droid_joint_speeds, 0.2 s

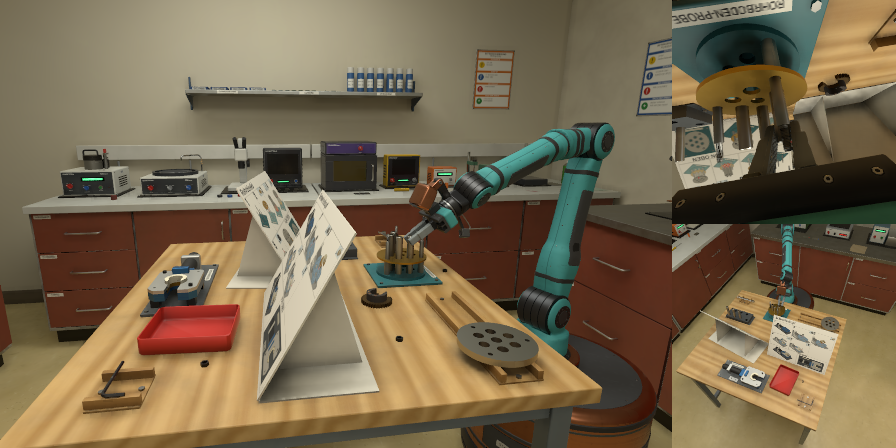R joints -38 -18 126 -33 20 39, 544 320 964, 75 34 -57, -41 91 0, 18. Base. Camera 587 1414 1262, 15 -96 -23, -99 -15 0

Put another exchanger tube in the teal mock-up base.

[0.00, 0.00, 0.00, 0.00, -0.01, 0.00, 0.70, 0.000, 0.000, 0.00]
